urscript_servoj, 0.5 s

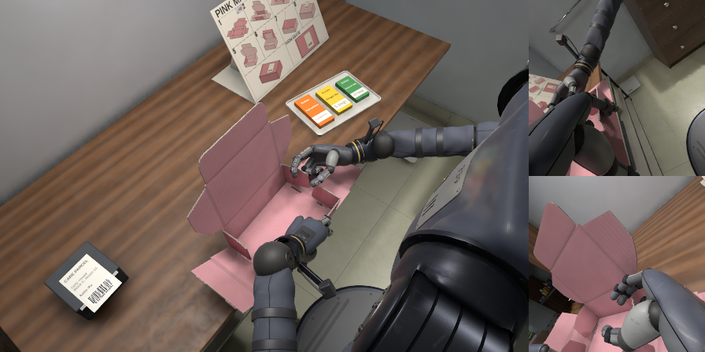R joints -11 35 -25 92 141 -35 -31, 396 -108 873, -3 100 -7, 100 3 -7, 38, tips 15 20 124, 24 73 125, 7 73 125, -10 40 66, -21 39 60. L joints 1 33 -45 118 55 -57 -46, 278 17 833, 0 -18 -98, -3 98 -18, 95, tips 15 9 124, 23 -101 126, 7 -102 126, -10 -41 66, -21 -39 59. Torso joints 789. Base. Camera 136 355 1648, 36 -43 -83, -78 -63 -2
servoj([-0.1884, 0.6045, -0.4291, 1.5979, 2.4622, -0.6112, -0.5344]) # right
rq_move(154) # right
set_thumb([0.015, 0.020, 0.124]) # right
set_index([0.024, 0.073, 0.125]) # right
set_middle([0.007, 0.073, 0.125]) # right
set_ring([-0.010, 0.040, 0.066]) # right
set_little([-0.021, 0.039, 0.060]) # right
servoj([0.0173, 0.5727, -0.7837, 2.0583, 0.9638, -1.0029, -0.7964]) # left
rq_move(2) # left
set_thumb([0.015, 0.009, 0.124]) # left
set_index([0.023, -0.101, 0.126]) # left
set_middle([0.007, -0.102, 0.126]) # left
set_ring([-0.010, -0.041, 0.066]) # left
set_little([-0.021, -0.039, 0.059]) # left
set_torso([0.789])
set_base([0.000, 0.000, 0.0000])

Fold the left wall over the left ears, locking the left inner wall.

servoj([-0.2520, 0.4389, -0.2744, 1.4755, 2.4320, -0.8404, -0.8024]) # right
rq_move(153) # right
set_thumb([0.015, 0.020, 0.125]) # right
set_index([0.023, 0.073, 0.125]) # right
set_middle([0.005, 0.074, 0.125]) # right
set_little([-0.021, 0.038, 0.060]) # right
servoj([0.0204, 0.5706, -0.7825, 2.0552, 0.9634, -1.0042, -0.7941]) # left
set_index([0.023, -0.103, 0.125]) # left
set_middle([0.005, -0.102, 0.125]) # left
set_little([-0.021, -0.039, 0.058]) # left
set_base([0.000, 0.000, 0.0004])
